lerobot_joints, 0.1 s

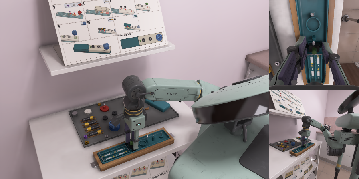R joints 80 110 -54 129 -51 103 -8, 509 -36 911, 0 0 -100, -92 38 0, 33. Torso joints 495. Base. Camera 38 475 1611, 56 -62 -55, -73 -68 1
{"j1.pos": 80.2, "j2.pos": 110.1, "j3.pos": -53.8, "j4.pos": 128.9, "j5.pos": -51.0, "j6.pos": 102.6, "j7.pos": -7.8, "grip.pos": 28, "t1.pos": 495.3, "forward.pos": 0.0, "left.pos": 0.0, "turn_left.pos": 0.0}

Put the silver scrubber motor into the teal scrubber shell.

{"j1.pos": 79.9, "j2.pos": 111.7, "j3.pos": -51.5, "j4.pos": 125.9, "j5.pos": -48.8, "j6.pos": 104.7, "j7.pos": -8.2, "grip.pos": 28, "t1.pos": 495.3, "forward.pos": -0.1, "left.pos": 0.1, "turn_left.pos": 0.0}
